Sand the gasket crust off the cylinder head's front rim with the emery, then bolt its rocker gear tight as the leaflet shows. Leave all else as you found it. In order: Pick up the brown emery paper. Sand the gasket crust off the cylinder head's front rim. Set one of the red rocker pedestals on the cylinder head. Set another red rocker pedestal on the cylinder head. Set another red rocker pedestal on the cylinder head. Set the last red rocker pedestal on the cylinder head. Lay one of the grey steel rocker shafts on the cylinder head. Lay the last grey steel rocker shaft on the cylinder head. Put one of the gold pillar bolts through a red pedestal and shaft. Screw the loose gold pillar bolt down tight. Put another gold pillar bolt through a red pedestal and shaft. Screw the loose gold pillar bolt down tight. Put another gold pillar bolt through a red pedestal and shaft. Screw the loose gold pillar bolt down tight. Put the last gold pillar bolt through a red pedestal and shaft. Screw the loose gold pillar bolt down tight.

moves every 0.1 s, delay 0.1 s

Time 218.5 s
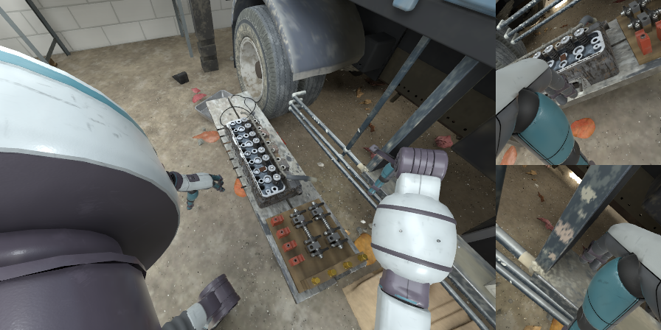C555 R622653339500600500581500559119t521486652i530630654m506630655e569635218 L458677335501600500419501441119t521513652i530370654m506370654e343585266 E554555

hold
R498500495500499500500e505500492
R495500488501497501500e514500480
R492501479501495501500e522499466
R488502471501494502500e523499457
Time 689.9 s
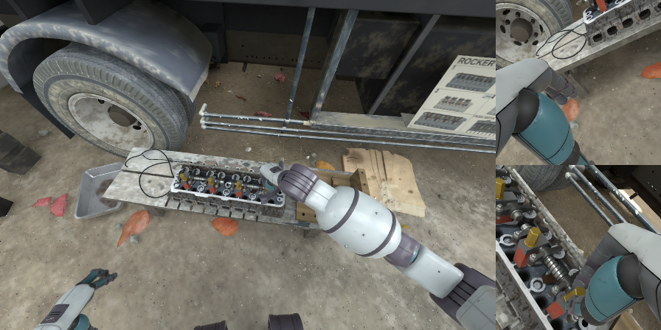C554 R518665339500600500469500595003t524542653i524575656m509556587e621624248 L390671251500600501508501400119t521513652i530370654m506370654e390579116 E494555

Rt498497500i502502499
Rt492499500i508499499
Rt487503500i512496500
Rt487507500i513493500
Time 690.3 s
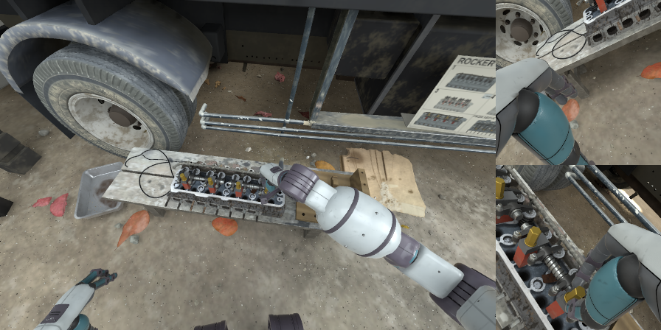C554 R519665339500600500469500595007t520539653i529576655m509556587e621624248 L390671251500600501508501400119t521513652i530370654m506370654e390579116 E494555

Rt492508500i507492500
Rt500509500i500492499
Rt506510499i495490498
Rt509510498i495490497
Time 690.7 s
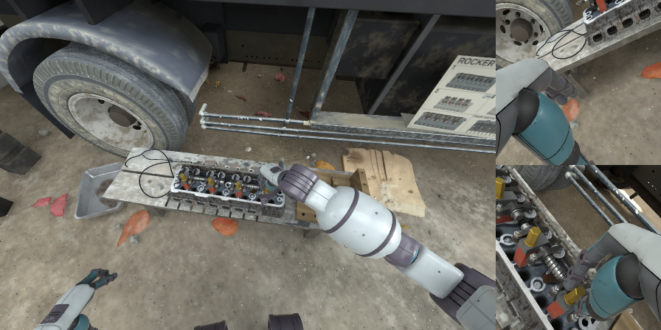C554 R519665339500600500469500595000t510547653i537568655m509556587e621624248 L390671251500600501508501400119t521513652i530370654m506370654e390579116 E494555

Rt509506499i496494498
Rt509506499
Rt510506498i496494497
Rt510506498i495494497
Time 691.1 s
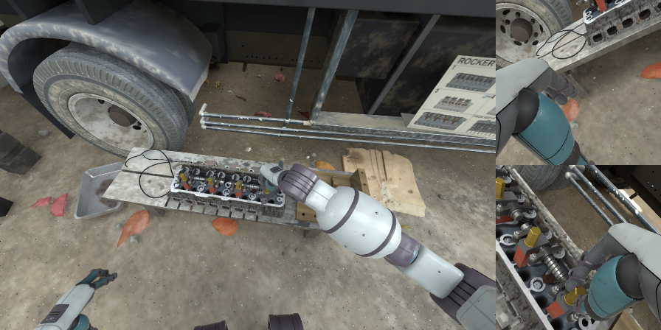C554 R518665339500600500469500595000t512546653i534568655m509556587e621624248 L390671251500600501508501400119t521513652i530370654m506370654e390579116 E494555

Rt511507498i494493497
Rt511508498i494493497
Rt511509497i495491497
Rt511510497
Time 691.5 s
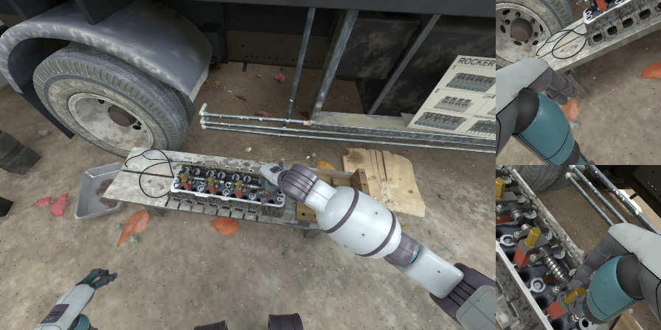C554 R518665339499600500469500595001t518543654i528573656m509556587e621624248 L390671251500600501508501400119t521513652i530370654m506370654e390579116 E494555

hold
Rt504499499i499500499
Rt502496499i499503499
Rt500496499i500502499
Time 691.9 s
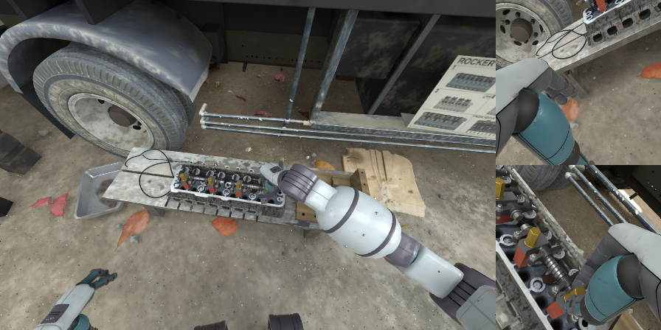C554 R518665339500600500469500595003t524542653i524575656m509556587e621624248 L390671251500600501508501400119t521513652i530370654m506370654e390579116 E494555

Rt494498500i505501499
R500500500t488502500i510497500
Rt486506500i513494500
Rt490507500i510492500
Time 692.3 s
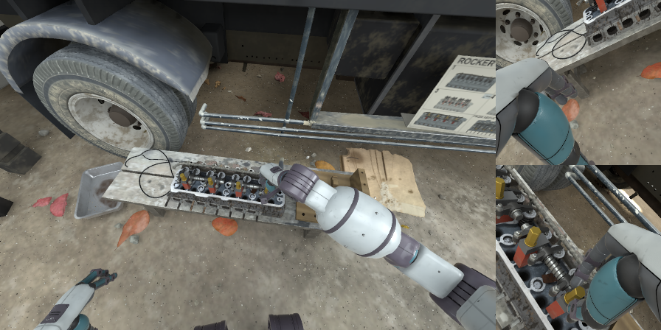C554 R519665339500600500469500595005t517540653i531576655m509556587e621624248 L390671251500600501508501400119t521513652i530370654m506370654e390579116 E494555

Rt497508500i503492499
Rt504509499i497491498
Rt508510499i494490498
Rt509507499i495493498
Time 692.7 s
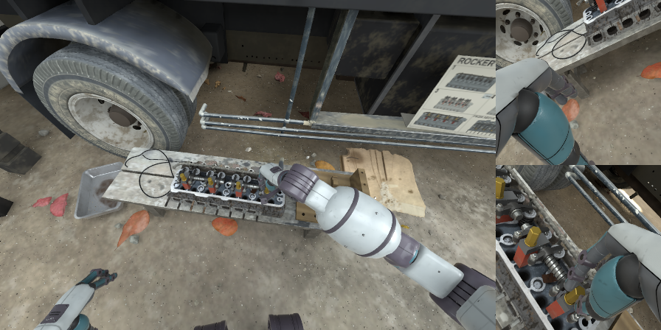C554 R519665339500600500469500595000t511547653i536567655m509556587e621624248 L390671251500600501508501400119t521513652i530370654m506370654e390579116 E494555

Rt509506499i496494498
Rt510506498
Rt510507498i496494497
Rt511507498i495494497
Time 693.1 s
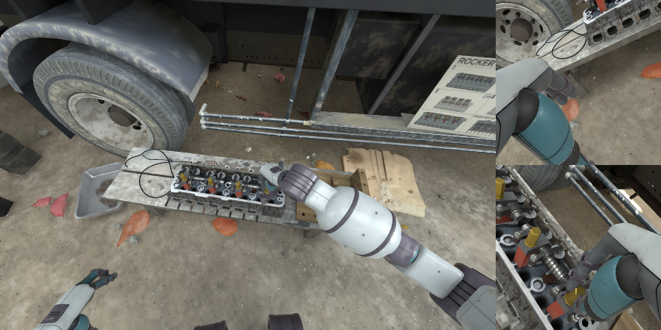C554 R518665339500600500469500595000t513545653i534569656m509556587e621624248 L390671251500600501508501400119t521513652i530370654m506370654e390579116 E494555

Rt511508498i494493497
Rt511508497
Rt511509497i496491497
Rt510510497
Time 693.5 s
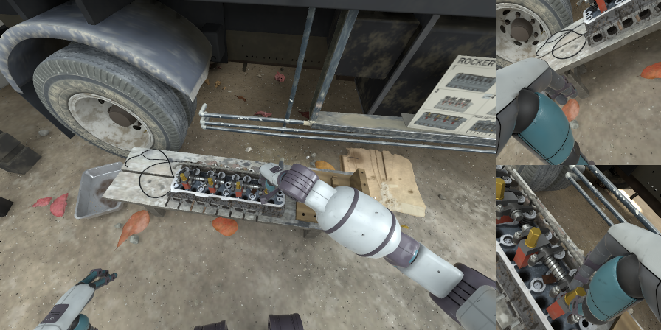C554 R518665339499600500469500595001t518543653i527573656m509556587e621624248 L390671251500600501508501400119t521513652i530370654m506370654e390579116 E494555

Rt506500500i498500499
Rt505497500i499502499
Rt503496499i499503499
Rt498497499i503501499
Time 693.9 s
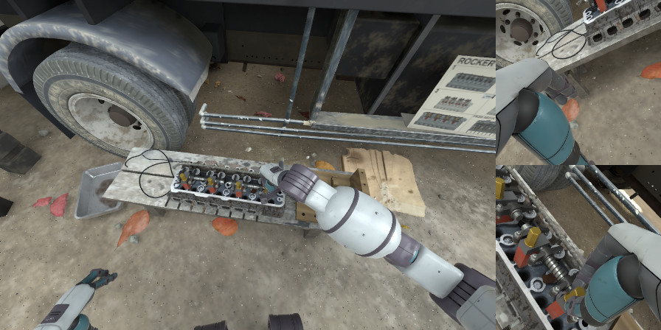C554 R518665339500600500469500595005t524541653i524576655m509556587e621624248 L390671251500600501508501400119t521513652i530370654m506370654e390579116 E494555

Rt491500500i509499500
Rt486504500i513495500
Rt487507500i512493500
Rt493508500i505493500
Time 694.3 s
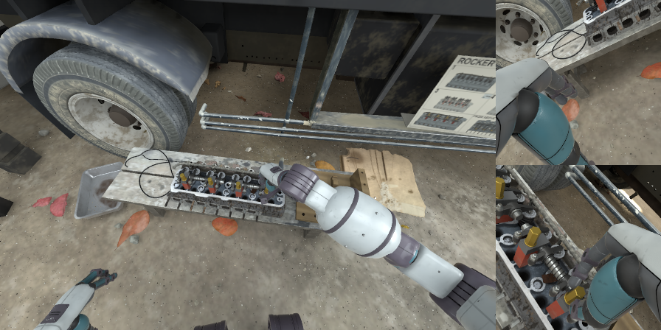C554 R519665339500600500469500595004t514541653i535574655m509556587e621624248 L390671251500600501508501400119t521513652i530370654m506370654e390579116 E494555

Rt502509500i499492499
Rt507510499i494490498
Rt510507499
Ri496494498
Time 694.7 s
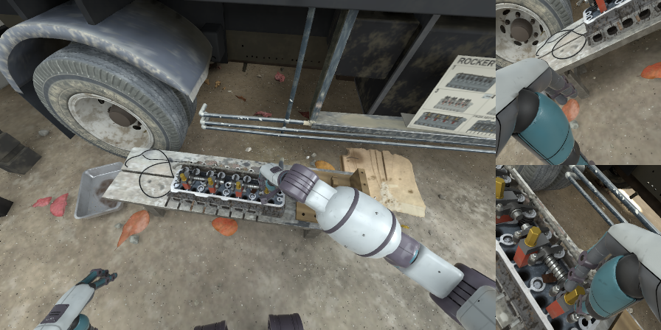C554 R519665339500600500469500595000t511547653i536567655m509556587e621624248 L390671251500600501508501400119t521513652i530370654m506370654e390579116 E494555

hold
Rt510507498i496494497
Rt511507498i495494497
Rt510508497i494494497
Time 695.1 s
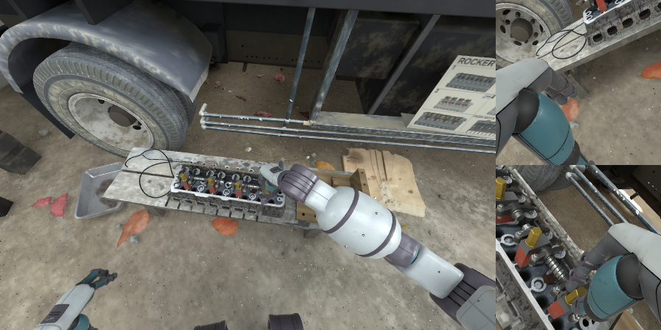C554 R518665339499600500469500595000t516544654i533568655m509556587e621624248 L390671251500600501508501400119t521513652i530370654m506370654e390579116 E494555

Rt509508497i495494497
Rt508509497i495493497
Rt507509497
Rt503509497
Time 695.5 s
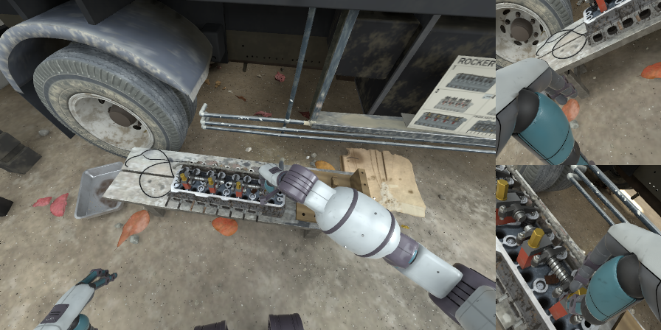C554 R518665339499600500468500595000t523544653i527571655m509556587e621624248 L390671251500600501508501400119t521513652i530370654m506370654e390579116 E494555

Rt501504498i499496498
Rt498496500i498503500
Rt498492500i498506500
hold
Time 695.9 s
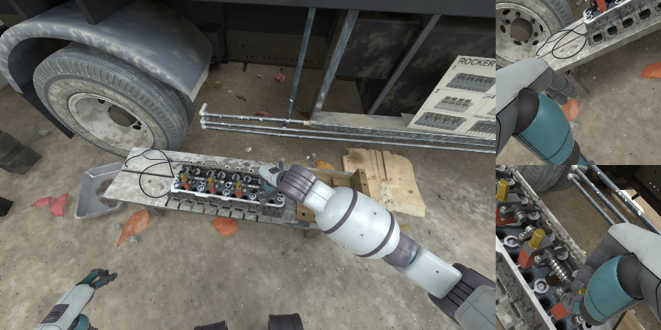C554 R517665339499600500468500595000t526544652i525573655m509556587e620625248 L390671251500600501508501400119t521513652i530370654m506370654e390579116 E494555

Rt498496500i500502499
hold
Ri501500500
Ri500500501
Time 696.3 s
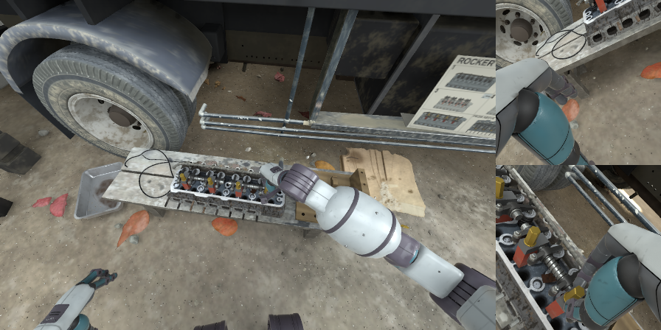C554 R518665339500600500469500595008t524538653i524577654m509556587e621624248 L390671251500600501508501400119t521513652i530370654m506370654e390579116 E494555

Rt498501500m500500503
R500501500t497501501i499500500
Rt497500501i499501500
Rt498498500i499502499m500500502
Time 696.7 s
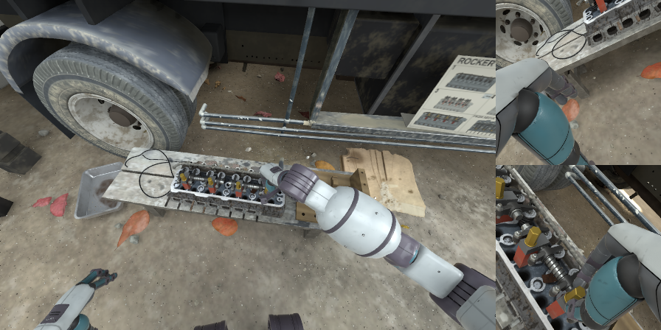C554 R519665339500600500469500595008t522538653i524577655m509556589e621624248 L390671251500600501508501400119t521513652i530370654m506370654e390579116 E494555

Rt500498500i500502500m500500502
hold
R500501500i500501500m500499501
Rm500499501
R500501500
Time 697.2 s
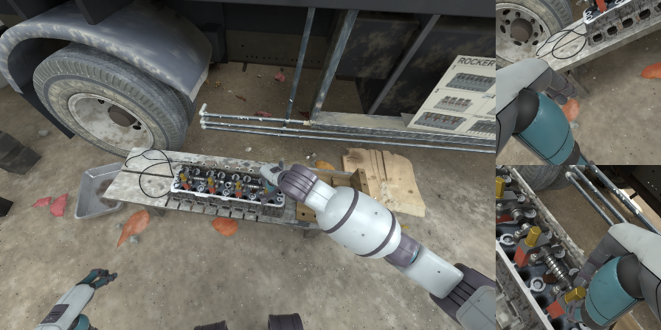C554 R519665339500600500469500595010t522537653i523579655m509556591e621624248 L390671251500600501508501400119t521513652i530370654m506370654e390579116 E494555

Rm500499501
R500501500
hold
R500501500
hold
R500501500
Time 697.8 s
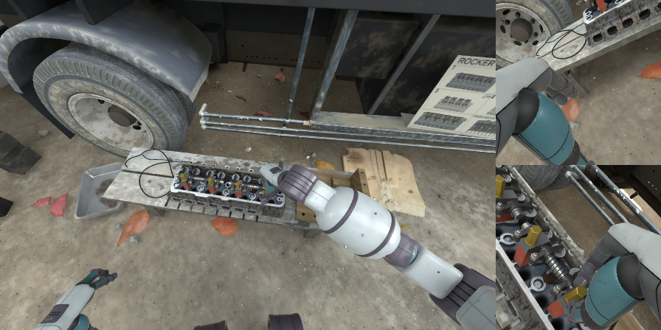C554 R518666339500600500469500595010t522536653i523579655m509554593e621624247 L390671251500600501508501400119t521513652i530370654m506370654e390579116 E494555

hold
R500501500
R500501500
hold
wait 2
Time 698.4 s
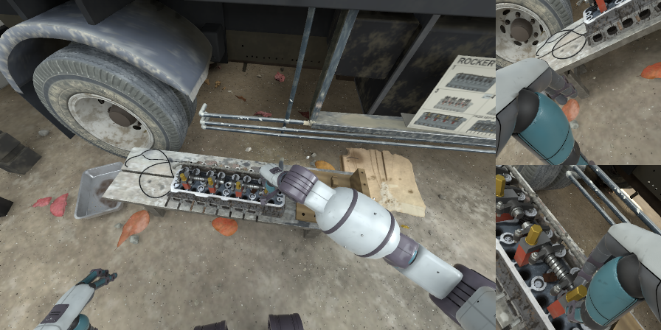C554 R518666339500600500469500595010t522536653i523579655m509554593e621624247 L390671251500600501508501400119t521513652i530370654m506370654e390579116 E494555

R500499500
hold
R500498500
R500498500
R500498500
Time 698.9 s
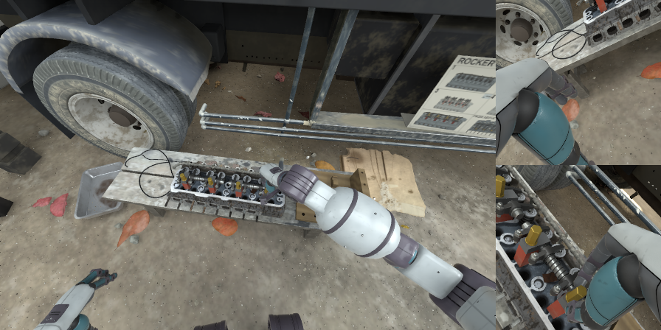C554 R518666339500600500469500595010t522536653i523579655m509554593e621624247 L390671251500600501508501400119t521513652i530370654m506370654e390579116 E494555

R500498500
hold
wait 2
Rt500504500i500497500
Rt500505500i500496500
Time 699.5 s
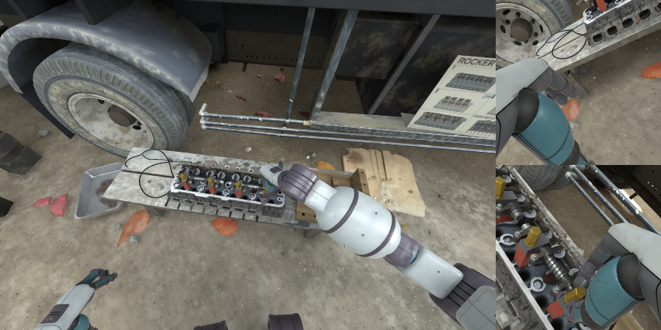C554 R518665339500600500469500595010t522536653i523579655m509554593e621624248 L390671251500600501508501400119t521513652i530370654m506370654e390579116 E494555

Rt500505500i501495500
Rt500505500i501495500
Rt500504500i500500499
Rt500501499i500498499
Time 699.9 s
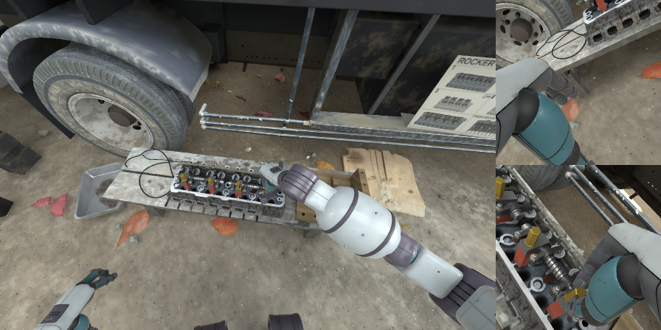C554 R518665339500600500469500595003t522541654i524575655m509554593e621624248 L390671251500600501508501400119t521513652i530370654m506370654e390579116 E494555

Rt500505498i501494498m500500498
Rt500508497i501490498m500499496
Rt501510497i502489497
Rm500500496
Rm500500496
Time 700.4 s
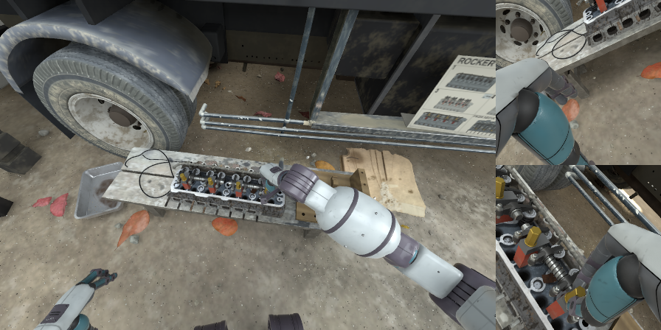C554 R518665339500600500469500595001t522542653i524574655m509554590e621624248 L390671251500600501508501400119t521513652i530370654m506370654e390579116 E494555

Rm500500496
Rm500500496
hold
Rm500500496
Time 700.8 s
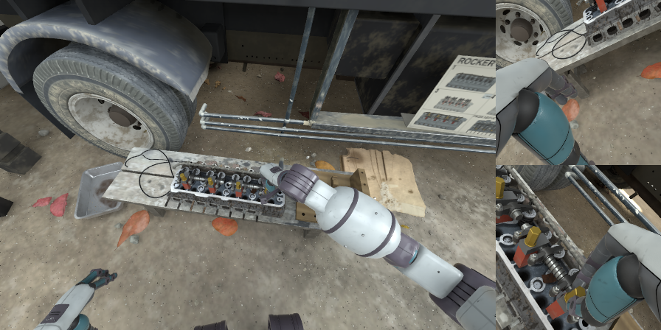C554 R518665339500600500469500595001t522543653i524574655m509554585e621624248 L390671251500600501508501400119t521513652i530370654m506370654e390579116 E494555

hold
Rm500500497
Rm500501498
hold
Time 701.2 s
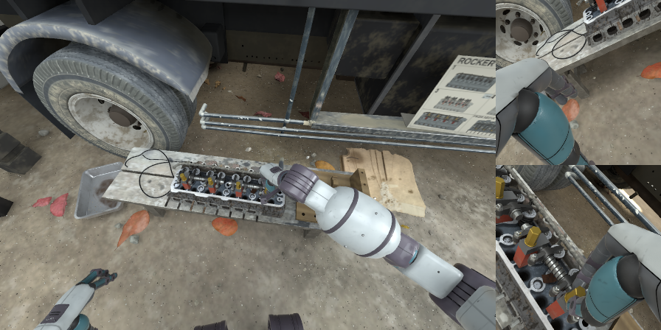C554 R518665339500600500469500595001t522543653i524574655m509554580e621624247 L390671251500600501508501400119t521513652i530370654m506370654e390579116 E494555

hold
R500500499500503500500m500501499
R500500500500509500500
R500500500500514500500
R500500500500516500500
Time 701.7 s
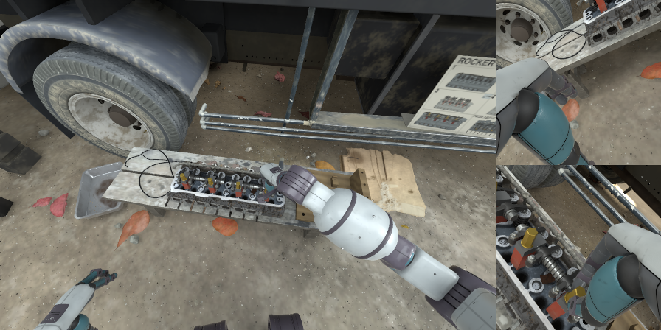C554 R518665339499600500477500597002t521543653i524574654m509556579e619626246 L390671251500600501508501400119t521513652i530370654m506370654e390579116 E494555

R500500500500517499500
R500500500500517499500
R500500500500494500500
hold
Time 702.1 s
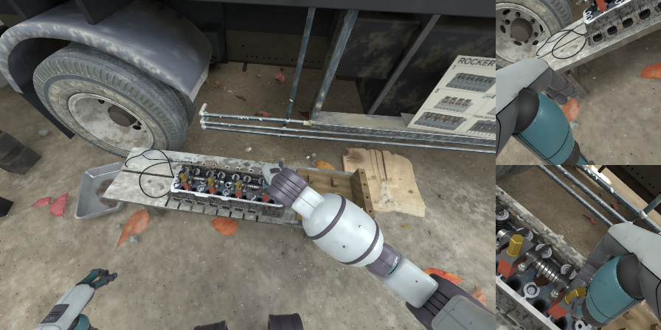C554 R518665339499600500498500600001t519543652i525574654m509556579e610632243 L390671251500600501508501400119t521513652i530370654m506370654e390579116 E494555

hold
hold
hold
Rt501505499i500495499
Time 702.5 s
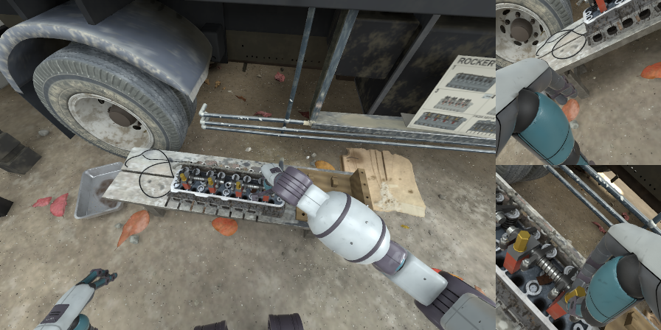C554 R518665340499600500486500599002t521543653i524574654m509556579e614630244 L390671251500600501508501400119t521513652i530370654m506370654e390579116 E494555

Rt501500500i500499500
Rt500499500i500501500
hold
Rt500499500i500501500
Rt500499500i500501500
Rt500497500i500503500
Rt500498500
Rt500498500m500499502
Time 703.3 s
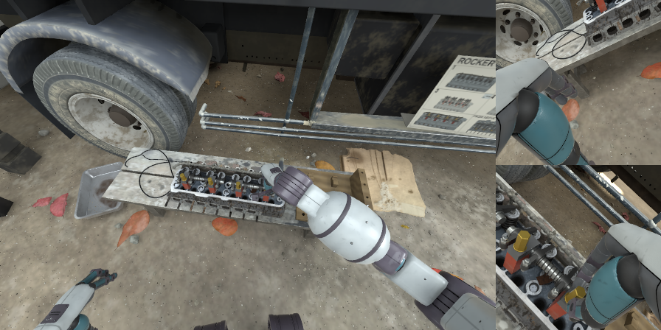C554 R518665340499600500486500599007t521539653i524577655m509556579e614630244 L390671251500600501508501400119t521513652i530370654m506370654e390579116 E494555

Rt500498500i499501500m500499507
Rm500500507
Rm500500508
Ri500501500m500500503
